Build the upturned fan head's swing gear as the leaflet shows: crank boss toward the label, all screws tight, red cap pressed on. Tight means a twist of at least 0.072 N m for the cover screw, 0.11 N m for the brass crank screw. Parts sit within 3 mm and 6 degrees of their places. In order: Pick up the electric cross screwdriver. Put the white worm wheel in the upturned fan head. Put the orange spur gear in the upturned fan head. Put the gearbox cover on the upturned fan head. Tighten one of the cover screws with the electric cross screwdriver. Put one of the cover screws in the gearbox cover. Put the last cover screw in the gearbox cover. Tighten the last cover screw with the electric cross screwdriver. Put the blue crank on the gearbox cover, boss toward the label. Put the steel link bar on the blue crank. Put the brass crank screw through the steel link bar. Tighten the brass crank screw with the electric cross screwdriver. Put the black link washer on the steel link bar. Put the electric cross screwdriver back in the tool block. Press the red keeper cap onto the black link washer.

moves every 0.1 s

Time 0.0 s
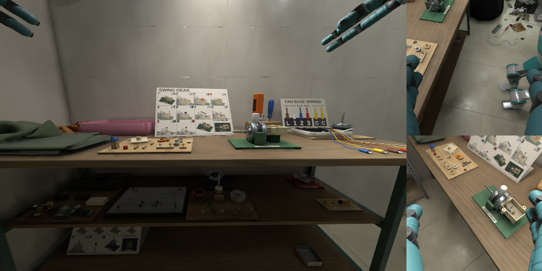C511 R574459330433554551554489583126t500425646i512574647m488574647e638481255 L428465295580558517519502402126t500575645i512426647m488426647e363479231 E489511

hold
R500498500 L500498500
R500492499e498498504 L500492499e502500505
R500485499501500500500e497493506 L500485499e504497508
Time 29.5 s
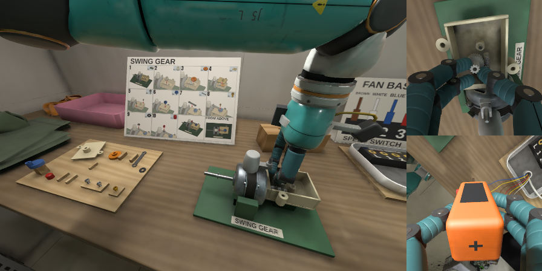C532 R588489275500600499580500560035t500474645i512527646m488526647e633441217 L537551296499600504455504411004t500512646i512489647m488494646e463487289 E505532

Lt500504500i500495500m500495500
Lt500503500i500495500
Lt500501500i500494501m500496501
Lm500496501
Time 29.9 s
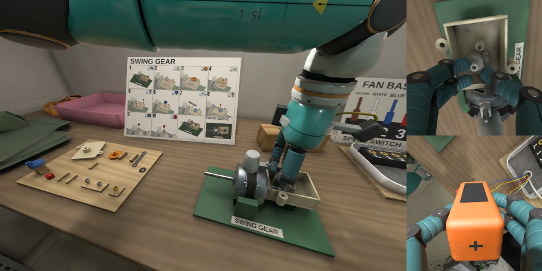C532 R588489275500600500580500560035t500474645i512527646m488526647e633441217 L537551295499600504455503411011t500516645i512487646m488490645e463487289 E505532

Lt500499500i500494501m500496501
L500500501m500495501
L500495501i500494502
L500488501i500494502
L500476501m500499501
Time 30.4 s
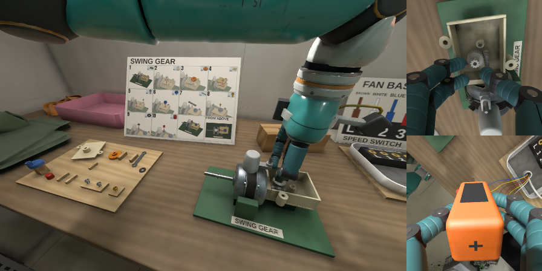C532 R588489275500600499580500560035t500474645i512527646m488526647e633441217 L537547296499600504456504411015t500515645i512481647m488486646e463486290 E505532

L500469500i500501500m500498500
L500478500t500501500i500503499m500499500
L500492499i500504499
hold
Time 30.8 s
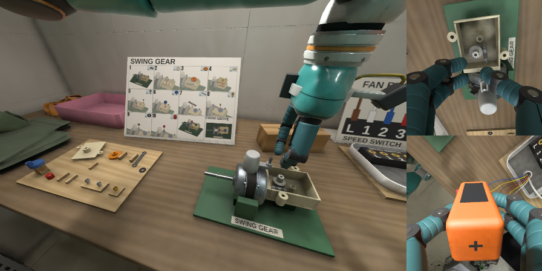C532 R588489275500600500580500560035t500474645i512527646m488526647e633441217 L537540296499600504456504410015t500516645i512483647m488485646e463481291 E505532

Rt500529488i500475491m500475490
Lm500499500
Lt500509504i500492503m500491503
Lt500525506i500473505m500472505
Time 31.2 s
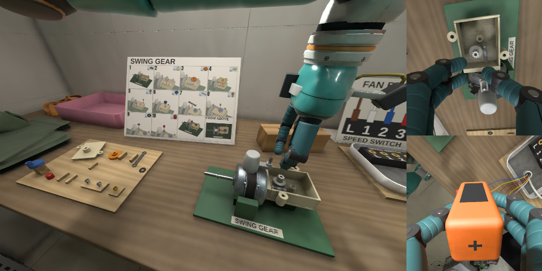C532 R588489275500600500580500560035t500474645i512527646m488526646e633441217 L537539296499600504456504410018t500518646i512483647m488483647e463481291 E505532

Lt500542504i500454503m500454503
Lt500547497i500452497m500452497
Li500466494m500466494
L500500500t500520495i500483495m500483495
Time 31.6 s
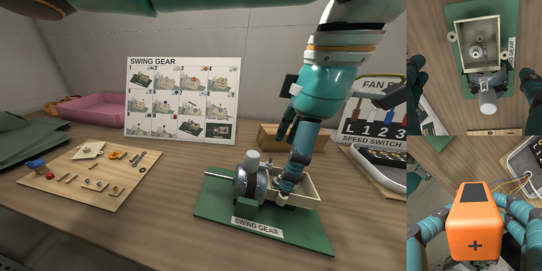C532 R588489275500600500580500560035t500474645i512527646m488526646e633441217 L537539296499600504456504410123t500570647i512430648m488430648e463481291 E505532

Lt500509497
hold
L499498500t500496500i500504500m500504500
L494489502500499500500t500487500i500512500m500512500
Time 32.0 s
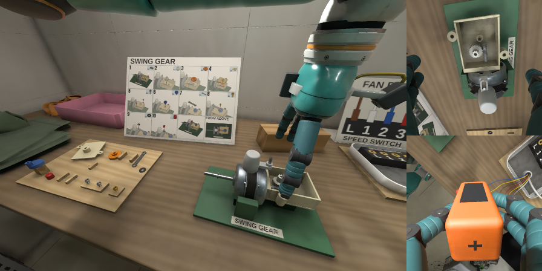C532 R588489275500600499580500560035t500474645i512527646m488526646e633441217 L537539296499600504456503410126t500572646i512429647m488429647e463481291 E505532

L486480505501498499500i500512500m500512500
L470483509504496495500t500490500i500511500m500511500
L456492512508495490500t500493500i500511500m500511500e439506508
L449500514511494488500t500494500i500511500m500512500
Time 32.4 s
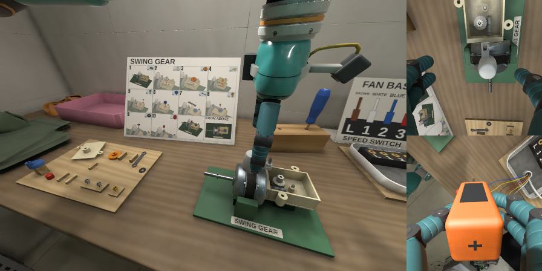C532 R589490277500600500580500560035t500474645i512527646m488526646e635442219 L524534302509599513463516409097t500559646i512445647m488445647e448481295 E505532

L449502514513494488500t500495500i500511500m500511500
L450503513514494489500t500494500i500511498m500511497
L450505513514494491500t500493500i500511493m500512492
L450507514512493494500t500492500i500512488m500513487
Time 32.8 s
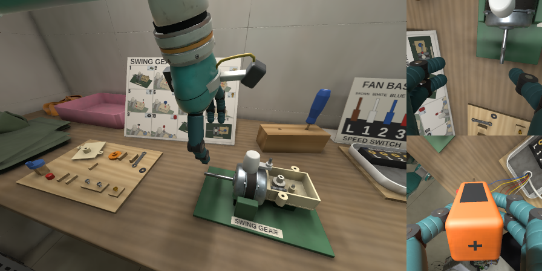C532 R588489275500600500580500560035t500474645i512527646m488526646e633441217 L504535306521592532473537411078t500552646i512458644m488458644e417483291 E505532

L451508514511493496500t500491497i500512486m500512487
L451509514509493498500t500491494i500511491m500510492
L451511514505493500500t500491490i500510495m500510496
L452512515501493503500t500489488i500509499m500510499
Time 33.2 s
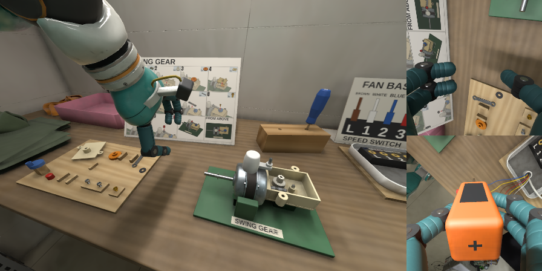C532 R588489275500600500580500560035t500474645i512527646m488526646e633441217 L480539313519587546485549414048t500539638i512474631m488474631e396484281 E505532

L452512516498493505500t500489489i500506499m500506499
L452512516494492505500t500491494i500505500m500505500
L452511516491492506500t500493497i500505500m500503500
L453511516487493506500t500495499
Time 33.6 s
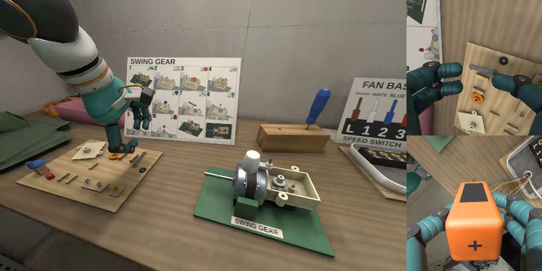C532 R588489275500600500580500560035t500474645i512526646m488526646e633441217 L459544320507592538491539408030t500527629i512480631m488480631e385479274 E505532

L453511517484494505500t500495500
L453511517482493503500t500497500
L454513517481493502500t500497499i500501499m500501499
L460522515482493502500t500499500m500501500
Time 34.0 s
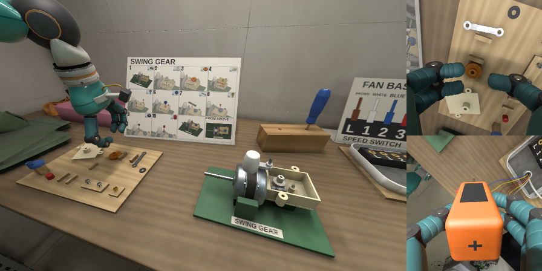C532 R588489275500600500580500560035t500474645i512526646m488526646e633441217 L441549326500599516499516401025t500524629i512482631m488481631e382475272 E505532

L469531511484493501500t500498499i500501499m500502499
L483531506489495500500t500496500i500499500m500500501
L494525502496496500500t500498500i500501500m500501500
L499514500t500498501i500499501m500499501
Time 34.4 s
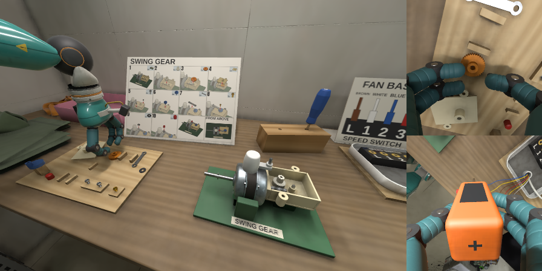C532 R588489275500600499580500560035t500474645i512526646m488526646e633441217 L432562328499600499507499400021t500521629i512482630m488482631e386481274 E505532

hold
hold
hold
L500505500
L500510500
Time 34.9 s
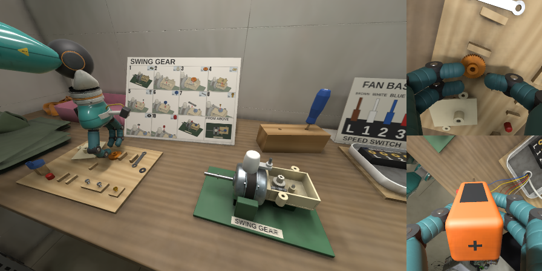C532 R588489275500600500580500560035t500474645i512526646m488526646e633441217 L432563329499600500507500400021t500520630i512482631m488481631e386482274 E505532

L500512499
L500510500
L500506500
hold
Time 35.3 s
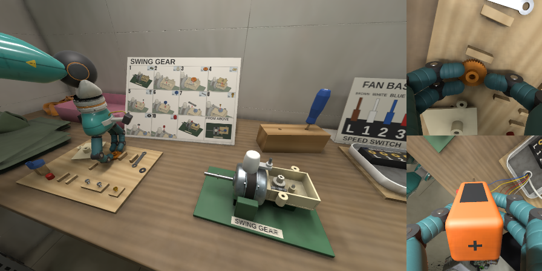C532 R588489275500600499580500560035t500474645i512526646m488526646e633441217 L432567329499600499507500400021t500520630i512482631m488481631e387484274 E505532

hold
Lt500496500i500504500m500505500
Lt500495500i500505500
L500501499i500505500m500506500
Lt500496500i500505500m500506500
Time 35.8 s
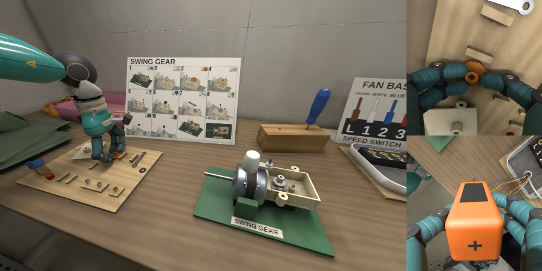C532 R588489275500600500580500560035t500474645i512526646m488526646e633441217 L432568328499600500507500400013t500516630i512486631m488486631e387484274 E505532

L500500500i500505500m500506500
Lt500497500i500505500m500506500
Lt500496500i500505500m500506500
Lt500501499i500506499m500505499
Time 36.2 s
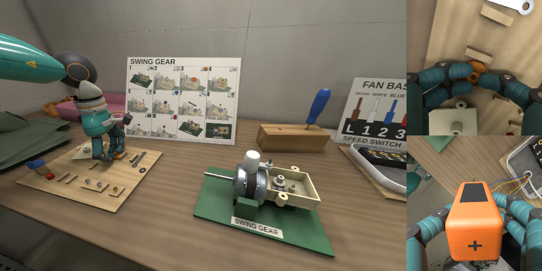C532 R588489275500600500580500560035t500474645i512526646m488526646e633441217 L432567328499600500507500400005t500513630i512491631m488492632e387484274 E505532

L500501500t500500499i500501499m500502499
Lt500497498i500502498m500502498
hold
L500502500i500502499m500502499
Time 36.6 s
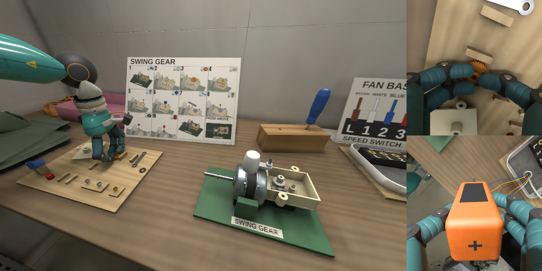C532 R588489275500600500580500560035t500474645i512526646m488526646e633441217 L432568328499600500507500400004t500513630i512491631m488494631e387484274 E505532

hold
hold
hold
L500501499
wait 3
L500494500
L499486500500501500500
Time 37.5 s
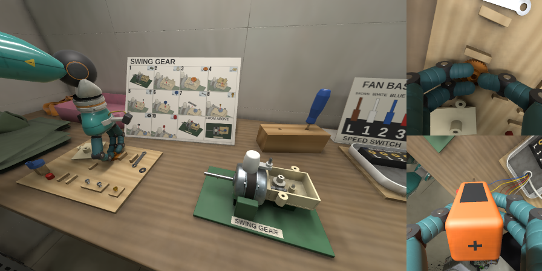C532 R588489275500600499580500560035t500474645i512526646m488526646e633441217 L432566328499600499507500400003t500513629i512491631m488494631e387484274 E505532

L500471500500506500500t500497499
L504460499500511500500i500503498m500502499
L516459495500515500500
L531466489500518500500
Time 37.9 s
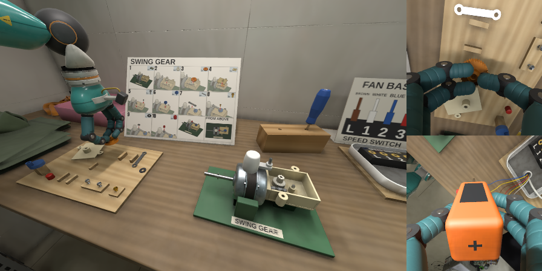C532 R588489275500600500580500560035t500474645i512526646m488526646e633441217 L437550327499600500489500401003t500512630i512491631m488494631e385477274 E505532

L542476486500518501500
L548484484499517501500
L550488483499516500500
L550488483499516500500
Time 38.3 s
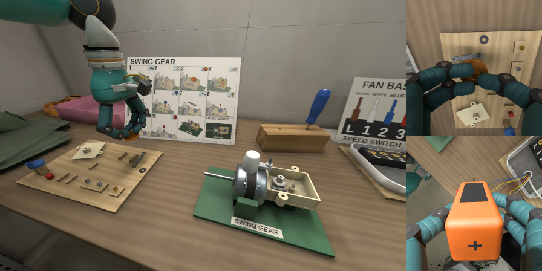C532 R588489275500600499580500560035t500474645i512526646m488526646e633441217 L457543320499600500464500407003t500512630i512491631m488494631e393475281 E505532

L550488483500517500500
L550488483500517500500
L549488483499516500500
L550488482499516499500
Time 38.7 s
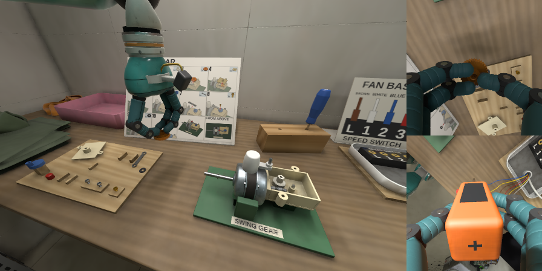C532 R588489275500600499580500560035t500474645i512526646m488526646e633441217 L476538313498600500445499417003t500512630i512491631m488494631e407475288 E505532

L550488483500516499500
L550490483500517500500
L551492482500517500500
L551493482500517500500
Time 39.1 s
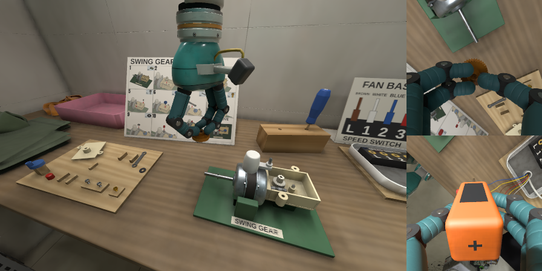C532 R588489275500600499580500560035t500474645i512526646m488526646e633441217 L498534306498600500426499433003t500512630i512491631m488494631e425475294 E505532

L551495483500516500500
L551497482500516499500
L551498482500516499500
L551499483500516500500
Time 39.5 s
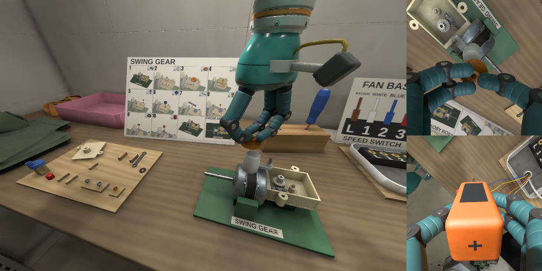C532 R588489275500600499580500560035t500474645i512526646m488526646e633441217 L523532297499600500410499456002t500512630i512491631m488495630e446474295 E505532

L551501482500517500500
L548506483500516499500
L535523488500511499500
L521538493500507500500
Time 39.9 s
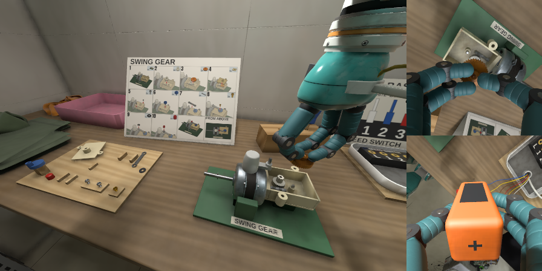C532 R589490277500600500580500560035t500474645i512526646m488526646e635442219 L542540292498600500403498474002t500512630i512491631m488495630e467476292 E505532

L508538497
L502527499
L500515500
hold
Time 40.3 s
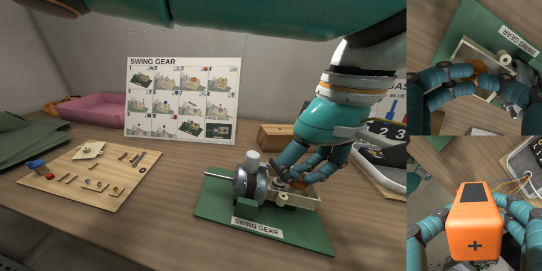C532 R588489275500600499580500560035t500474645i512526646m488526646e633441217 L542549290498600500403498477002t500512630i512491631m488495630e469481288 E505532

hold
hold
L499501500
L500502500
L500503501
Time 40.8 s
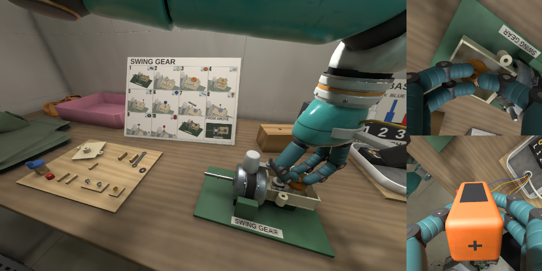C532 R588489275500600500580500560035t500474645i512526646m488526646e633441217 L542550291499600500403499476002t500512630i512491631m488495630e469482288 E505532

L501504501501500499500
L501504501
L501504502
L501505501
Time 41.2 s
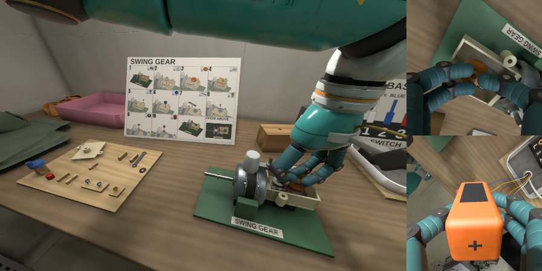C532 R588489275500600500580500560035t500474645i512526646m488526646e633441217 L543552291499600501403500476002t500512630i512491631m488495630e469482288 E505532

L500505500
L500505500
L500505500
L499505500
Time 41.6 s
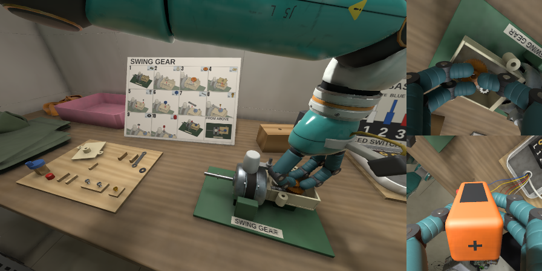C532 R588489275500600500580500560035t500474645i512526646m488526646e633441217 L543554291499600501403500476002t500512630i512491631m488495630e469484288 E505532

L499504500
L500500500
Lt500497498i500503499m500501500
hold
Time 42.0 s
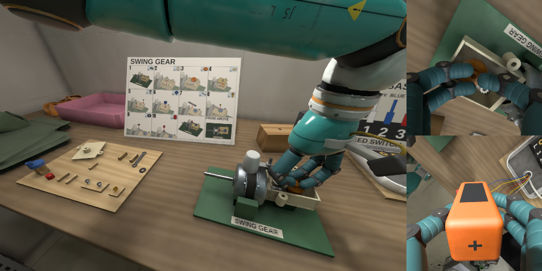C532 R588489275500600499580500560035t500474645i512526646m488526646e633441217 L543554291499600501403500476002t500512629i512491631m488495630e469484288 E505532

hold
hold
hold
Lt500498499i500502499m500501500
Lt500499500i500501500m500501500
